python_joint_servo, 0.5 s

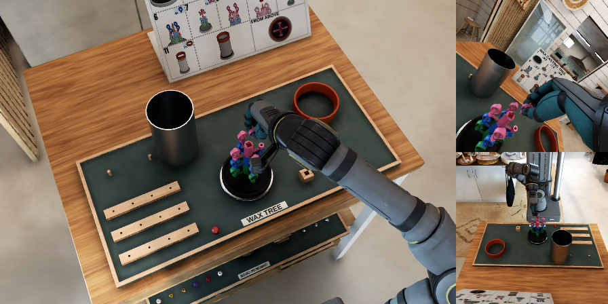R joints -90 -49 -54 101 -66 65 40, 499 -19 213, 21 8 -97, 98 -6 21, 1, tips 13 32 104, 19 46 105, 5 44 105. Torso joints 425. Base. Camera 103 209 968, 43 -19 -88, -41 -91 -1
arm.servo_j([-1.570, -0.849, -0.936, 1.763, -1.146, 1.138, 0.699])
arm.gripper.move(0.001)
arm.move_thumb(0.013, 0.032, 0.104)
arm.move_index(0.019, 0.046, 0.105)
arm.move_middle(0.005, 0.044, 0.105)
torso.move(0.425)
base.move(0.000, 0.000, 0.000)

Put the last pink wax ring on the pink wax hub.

arm.servo_j([-1.503, -0.919, -0.962, 1.876, -1.192, 1.075, 0.703])
arm.gripper.move(0.000)
arm.move_thumb(0.013, 0.033, 0.104)
